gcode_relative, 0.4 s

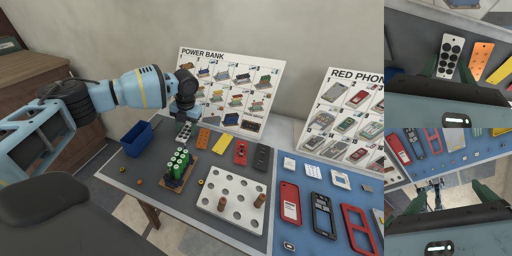R 371 -313 228, 0 0 -100, 0 -100 0, 110. L 596 277 25, 0 2 -100, 9 -100 -2, 53. Base. Head 28 43. Camera 203 39 465, 64 34 -68, 47 -88 0

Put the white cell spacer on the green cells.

T2 G91 G1 X-0.3 Y0.3 Z-2.1 A0.0 B0.0 C0.0 S33.9
